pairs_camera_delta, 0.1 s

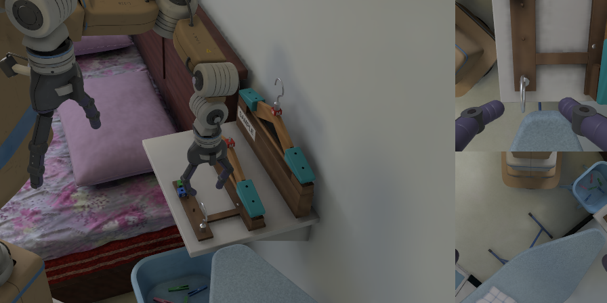R -239 -5 863, -5 76 65, 40 -59 71, 126, tips 0 -74 146, 0 74 147. L -51 86 1371, -4 75 66, 92 -22 32, 49, tips 0 33 145, 0 -32 146. Base. Camera 1108, 4 -75 -65

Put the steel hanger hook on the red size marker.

R: position x=+0 y=+0 z=+0 rotation rx=+0.0 ry=+0.1 rz=-0.1 | L: position x=-6 y=+22 z=-2 rotation rx=-0.2 ry=-0.1 rz=+0.1 thumb thumb_x=+0 thumb_y=+0 thumb_z=+0 index index_x=+0 index_y=+0 index_z=+0 | base forward=+0 left=+0 turn_left=+0.0
